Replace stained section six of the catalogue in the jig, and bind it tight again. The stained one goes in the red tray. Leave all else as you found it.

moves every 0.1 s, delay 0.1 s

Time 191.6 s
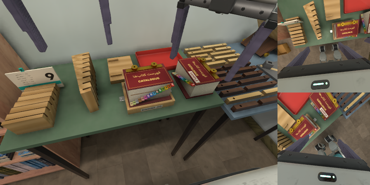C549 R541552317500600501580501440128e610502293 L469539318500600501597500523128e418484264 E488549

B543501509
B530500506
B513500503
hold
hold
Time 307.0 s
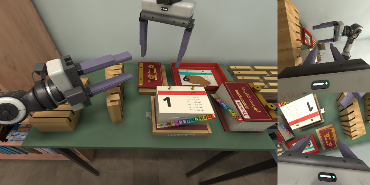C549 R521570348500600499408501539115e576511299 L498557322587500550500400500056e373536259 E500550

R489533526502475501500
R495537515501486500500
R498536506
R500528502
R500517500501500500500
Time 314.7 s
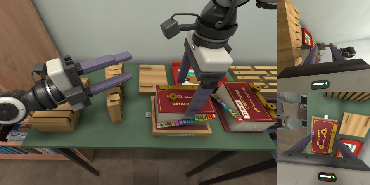C549 R538577312500600500501500600114e607505284 L498557322587500550500400500056e373536259 E500550

R487490498500485500500
R482499497499472500500e486499509
R482503498499467500460
R487503498500468500460
R493501499500480501500
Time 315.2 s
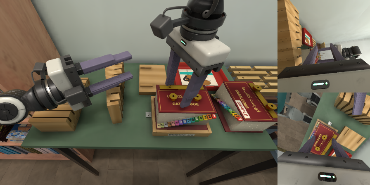C550 R530574311500600500460501592074e601503287 L498557322587500550500400500056e373536259 E500550

hold
R500500500
R500500500501500500500
hold
hold
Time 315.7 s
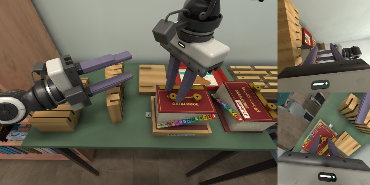C549 R529574311500600500449500586036e600505288 L498557322587500550500400500056e373536259 E500550

R500504500500486500500
R500508500500471500500
R500510500499465500500e501509504
R500509500500468500464
R500505500500480500500
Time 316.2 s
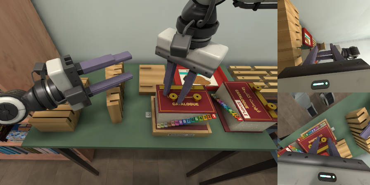C549 R529578311500600500419500558036e601508289 L498557322587500550500400500056e373536259 E500550

hold
hold
hold
hold
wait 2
R500496500500488500500
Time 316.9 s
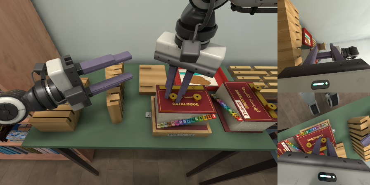C549 R529578311500600500413500548022e601509290 L498557322587500550500400500056e373536259 E500550

R500491501500475500500
R500484506500464500500
R499480513500457500500e495500503
R499488523500454500500e491502506
R499500529501453500500e490509509
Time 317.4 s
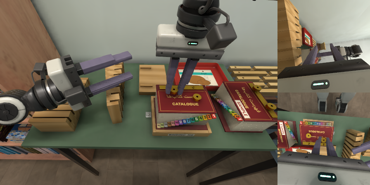C549 R529572314500600500400500499022e600510291 L498557322587500550500400500056e373536259 E500550

R499510520501453500500e494514508
R500516507501454500500e499514505
R500513500501460500500e502509502
R500507499500470500500e502506501
R500503500500484500500
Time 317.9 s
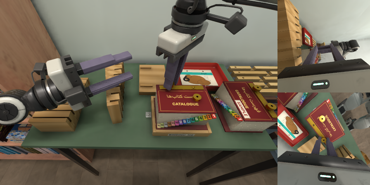C549 R528577322500600500439500421022e598516294 L498557322587500550500400500056e373536259 E500550

R500502500500495500500
R500501499
hold
R500501499500504500500
R500501499500525500500
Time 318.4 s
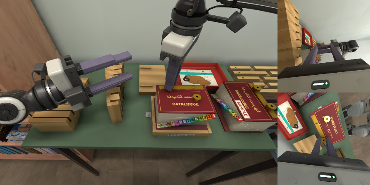C549 R528577322500600500447500415022e598517294 L498557322587500550500400500056e373536259 E500550

R500501499499547500500
R500501499499557500500
R500501499500558500500e499492498
R500501499500558500500
R500501499500559500500e499490497
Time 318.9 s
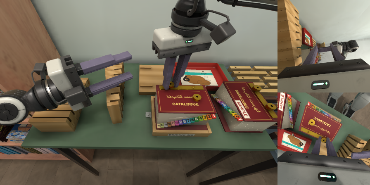C549 R528577322500600500402500481022e598514293 L498557322587500550500400500056e373536259 E500550

R500501499500559500500
R500501499500558500500
R500501499499558500500e499489496
R500501499500559500500
R500501499500559500500
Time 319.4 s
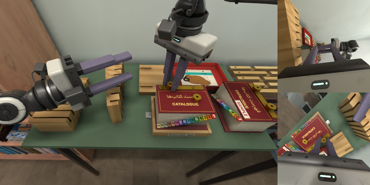C550 R528577322500600500440500580022e597509292 L498557322587500550500400500056e373536259 E500550

R500501499500558500500
R500501499500558500500e497488496
R500501499500559500500
R500501499500559500500
R500501499500558500500e496487495
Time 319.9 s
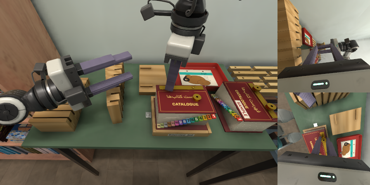C549 R528577322500600500546500589022e596503290 L498557322587500550500400500056e373536259 E500550

R500501499500558500500
R500501499500559500500
R500501499500559500500e494486493
R500500499500558500500
R500500499500558500500
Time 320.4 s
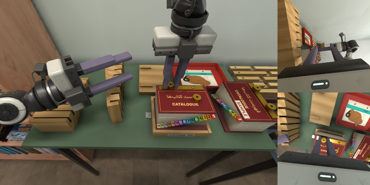C549 R528577322500600500600500497022e593496287 L498557322587500550500400500056e373536259 E500550

R500500499500559500500
R500500499500559500500e490483492
R500500499500558500500
R500500499500558500500
R500500499500558500500
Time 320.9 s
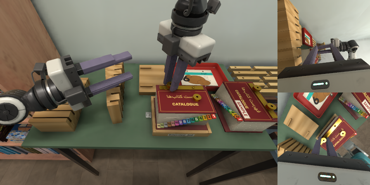C549 R528577322500600500530500405022e587486282 L498557322587500550500400500056e373536259 E500550

R500500499500556500500e484483490
R500500499500552500510e479481488
R500500500500534500500e480484489
hold
R500500500500484500500
